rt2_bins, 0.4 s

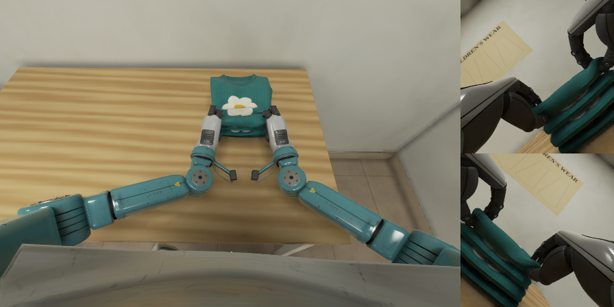R 543 -89 888, 81 14 -58, 57 9 82, 17, tips 15 31 125, 21 62 125, 4 63 125. L 537 61 888, 82 -7 -57, -57 4 -82, 18, tips 15 -30 125, 21 -63 125, 4 -63 125. Base. Camera 117 3 1401, 51 2 -86, 5 -100 0

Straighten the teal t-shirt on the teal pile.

0 121 128 129 128 128 128 182 128 125 128 128 132 128 128 132 128 120 127 129 128 128 128 179 128 131 128 128 124 128 128 124 128 128 128 128
